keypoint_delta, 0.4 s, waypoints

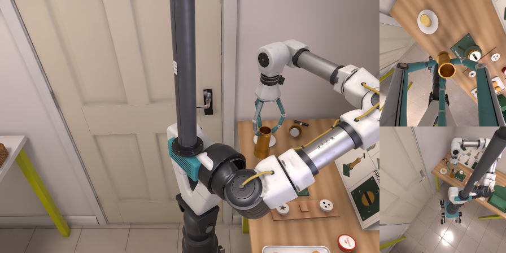R 214 787 882, -2 100 -4, 29 -3 -96, 44, tips 0 -26 199, 27 14 200, -26 12 200. Base. Camera 985, -5 65 76, 100 7 0

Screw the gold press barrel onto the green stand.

R572461430474490511492507552t500499501i472494492m527498493 B500500500
